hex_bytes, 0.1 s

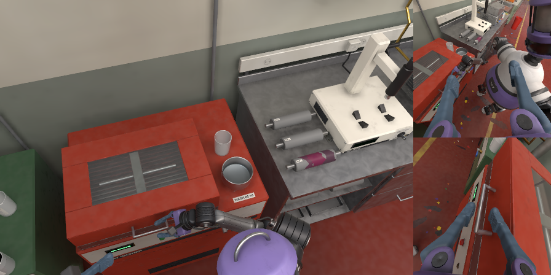R -153 1177 382, -79 61 -4, -27 -30 92, 29. L -167 722 136, 70 47 54, 71 -40 -58, 100. Camera 1314, 1 83 56, 100 -2 0

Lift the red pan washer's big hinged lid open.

7B3800888800800800B68800800800800800800000
